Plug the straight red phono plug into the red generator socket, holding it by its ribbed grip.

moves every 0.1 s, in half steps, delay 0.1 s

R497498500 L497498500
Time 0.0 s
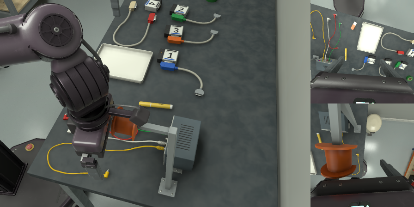C554 R473628313500600500491500400110e400549292 L472617430500600500509500600110e401541457

L497500500
L501504494502504499500
L506510485503512498500
R496500498 L511516476505520493500e523518487
L518524465507528492500e530528489
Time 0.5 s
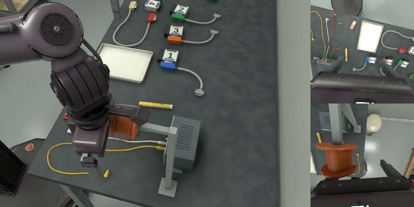C554 R473628313500600500491500400110e400549292 L474619428501600502515498599110e402542456

L523530456507536492500e535530483
L528536445507542489500e537534478
L530540435507546487500e539542479
L530542425508550484500e542550476
L528542414506554482500e543556473
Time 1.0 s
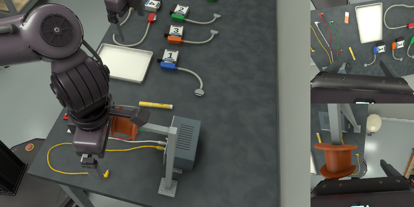C554 R473628313500600500491500400110e400549292 L483630410515599505555487583110e413553451

L528542404505556481500e542564472
L527540399505556478500e540570473
L523538397504554476500e537578473
L520532397503550475500e531584475
L517528402502546473500e527586473
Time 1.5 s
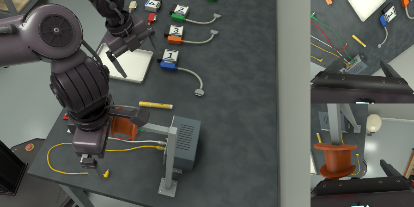C554 R473628313500600500491500400110e400549291 L490640385534594498583471547110e421568446

L517520412500540474500e520588477
L515516426501534476500e517596476
L515514445504528476500e507598479
L514516463505520478500e498594476
L515518483508512481500e492592481
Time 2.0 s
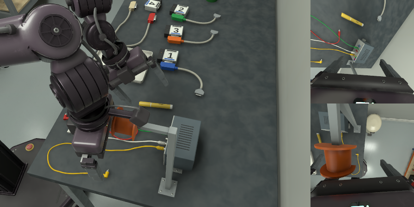C554 R473628313500600500491500400110e400549291 L495647363553584486585449516110e426598439

L515520503510506484500e487586480
L513526520513502490500e481584482
L509532534515500493500e476578483
L503538546516496498500e474570487
L498542552517494502500e474560490
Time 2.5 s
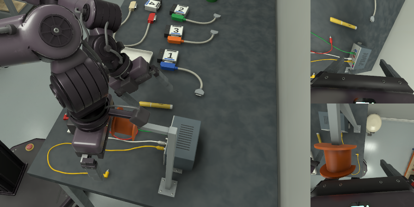C554 R473628313500600500491500400110e400549291 L499655369559580495581441507110e420621435

L495542555517494505500e474552490
L491540553515494506500e475544492
L487538548515494506500e478536495
L487532541513494507500e482528494
L488524533509496505500e488518497
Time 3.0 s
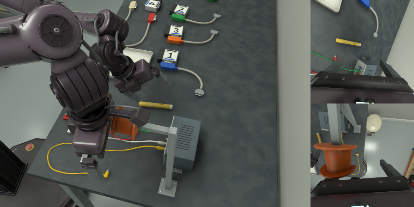C554 R473628313500600500491500400110e400549291 L497667383554584510584446503110e413633433

L490516523505498503500e493510501
L494506512504498502500
hold
L496496501500500500500
hold
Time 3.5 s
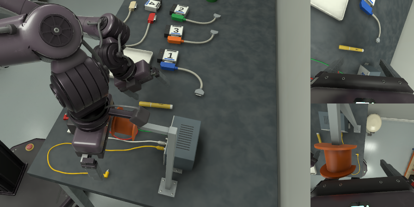C554 R473628313500600500491500400110e400549292 L496669386552584514585447502110e411636433

L496498501
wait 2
L494496502
hold
L494496499
hold
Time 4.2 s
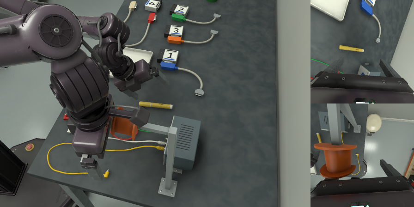C554 R473628313500600500491500400110e400549292 L496669386552584514585447502110e411636433

hold
R488498502 L487510490500500513460e499502467
R481498502 L477524477499500524460e497502436
R476500502 L471530467500498528460e505486429
R468500502 L470530465501498530500e514470435
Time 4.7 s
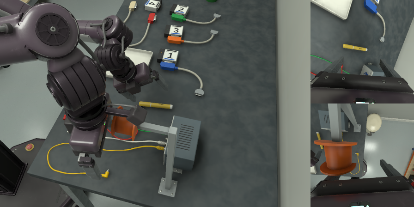C554 R471628313500600500491500400110e399549290 L494672384544589513590456502110e410637425

R464498503 L468530467501500533500
R460498504 L468532469501500533500
R463498504 L470534472501498530500
R465500505 L474536480501498530500
R471498505 L477536487500498526460e514466486
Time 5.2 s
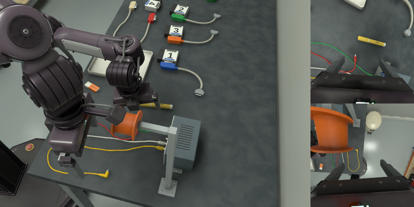C554 R462628314500600500491500400110e394548283 L486682374515598515599485503099e414627410

R478498505 L483530495499500518460
R485498504 L489518499497500510460
L494504502500500503462
hold
hold
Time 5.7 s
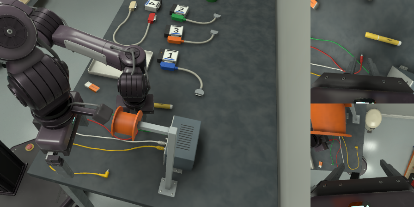C554 R458628314500600500491500400110e391548279 L484689372499599515600501504027e416622408

hold
hold
L495496504
R495498504 L494496505
hold
hold
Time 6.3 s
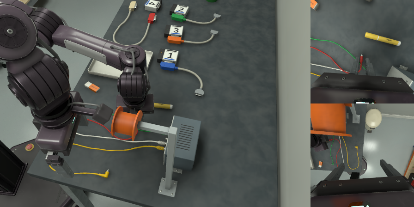C554 R458628314500600500491500400110e391548279 L483689372499599515600500504018e416622408

R497498502
hold
L494504505
L492516506
L491524507500498500500
L493526508
L495522507
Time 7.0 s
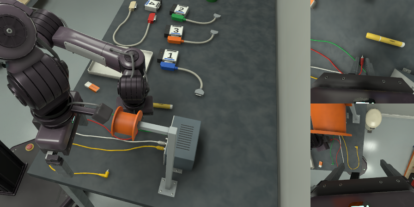C554 R457628314500600500491500400110e391548279 L483693373499599516600500504018e416624408

L495516504
L496508498499500498500
L497502493
L496498485
L497496480
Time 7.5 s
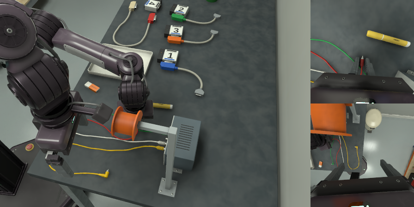C554 R457628314500600500491500400110e391548279 L483697372499599515600500504018e415624409

L496496483
L496496485
L497498493
L496498498
hold
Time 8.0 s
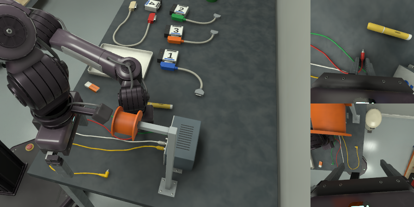C554 R457628314500600500491500400110e391548279 L483697367499599516600500504018e415622405

hold
hold
L495496504500500500482
hold
hold
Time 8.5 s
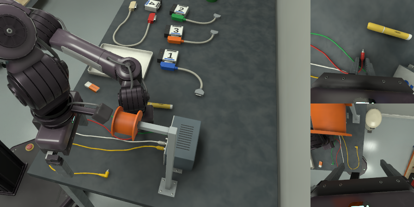C554 R457628314500600500491500400110e391548279 L483697367499599516600500504018e415622405

L494498502
hold
hold
L495486504500502500500
L495464504500504500500
L497454502502514499500
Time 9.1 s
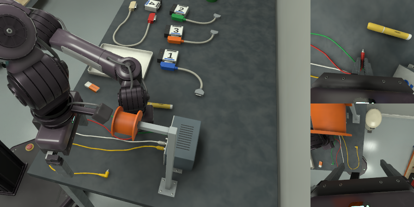C554 R458628314500600500491500400110e391548279 L483695367500599516600500503010e416621405

L499462498503526500500
L499474496504534502500
L500480497506536501500
L503486498506536498500
L503490498503536498500
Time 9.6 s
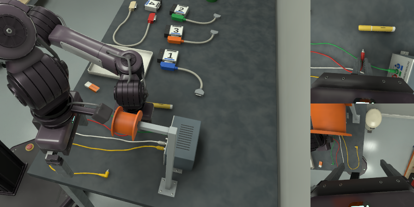C554 R457628314500600500491500400110e391548279 L485687366504598519597500476010e417618404

L503490498503536498500
L502490499503534498500
L502490496503534498500
L502492496504536499500
L502492496503536498500
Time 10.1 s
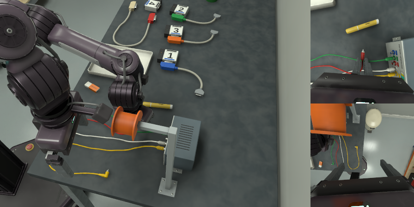C554 R457628314500600500491500400110e391548279 L487685364513597519583500444010e417618404

L503494495502536496500
L502496496503536498500
L502494496503536498500
L502494493502536496500
L502496493502536496500
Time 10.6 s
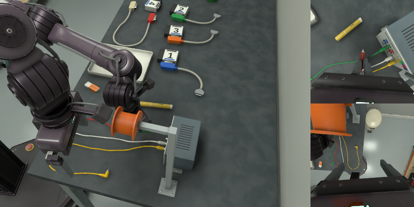C554 R457628314500600500491500400110e391548279 L488684362522596517561500421010e417619406

L503496495502536496500
L503496495500534497500
L502498493500536497500
L502498493500536497500
L502498493500536497500
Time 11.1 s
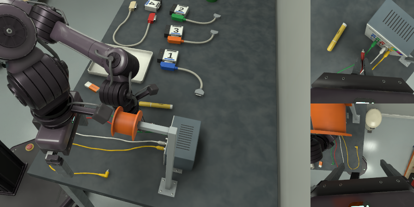C554 R458628314500600500491500400110e391548279 L490684359530595508526500404010e418621412

L502496493499536496500
L502496493499536496500
L502498493500536497500
L502498493500536497500
L502498493498536497500
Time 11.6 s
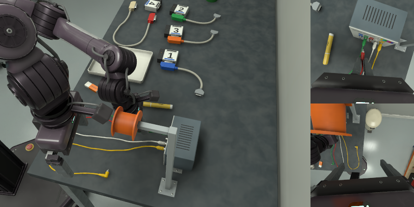C554 R457628314500600500491500400110e391548279 L491684357534594499495500400010e419622417

L501498494498526497500
L499498498499512498500
hold
hold
hold
